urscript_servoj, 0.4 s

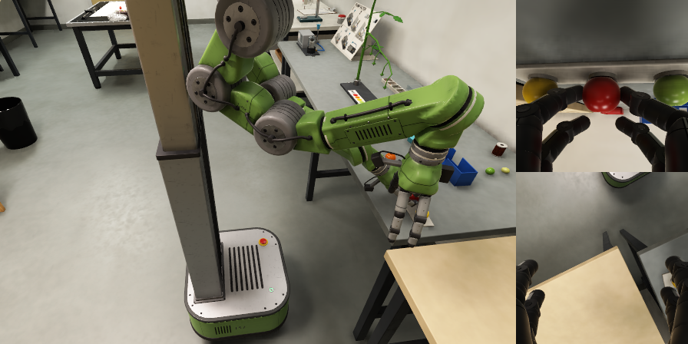R joints 33 -35 87 66 106 164 9, 372 -385 979, 0 0 -100, 44 90 0, 126, tips 18 -74 147, 18 74 147, -18 74 147, -18 -74 147. L joints -48 5 32 44 -32 -47 -20, 575 -182 822, 79 -20 -58, 25 97 0, 31, tips 18 23 146, 18 -25 146, -18 -20 146, -18 23 146. Torso joints 745. Base. Camera 15 -786 1456, 9 77 -63, 99 -12 -1
servoj([0.5713, -0.6109, 1.5240, 1.1510, 1.8452, 2.8642, 0.1550]) # right
rq_move(0) # right
set_thumb([0.018, -0.074, 0.147]) # right
set_index([0.018, 0.074, 0.147]) # right
set_middle([-0.018, 0.074, 0.147]) # right
set_ring([-0.018, -0.074, 0.147]) # right
servoj([-0.8390, 0.0911, 0.5546, 0.7695, -0.5657, -0.8222, -0.3437]) # left
rq_move(192) # left
set_thumb([0.018, 0.023, 0.146]) # left
set_index([0.018, -0.025, 0.146]) # left
set_middle([-0.018, -0.020, 0.146]) # left
set_ring([-0.018, 0.023, 0.146]) # left
set_torso([0.745])
set_base([0.000, 0.000, 0.0000])

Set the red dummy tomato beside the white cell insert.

servoj([0.5713, -0.6117, 1.5243, 1.1517, 1.8451, 2.8642, 0.1549]) # right
servoj([-0.8387, 0.0680, 0.5861, 0.7889, -0.5372, -0.8454, -0.3663]) # left
rq_move(221) # left
set_thumb([0.018, -0.009, 0.131]) # left
set_index([0.018, 0.020, 0.122]) # left
set_middle([-0.018, -0.021, 0.147]) # left
set_ring([-0.018, 0.026, 0.147]) # left
set_base([0.000, 0.000, -0.0001])
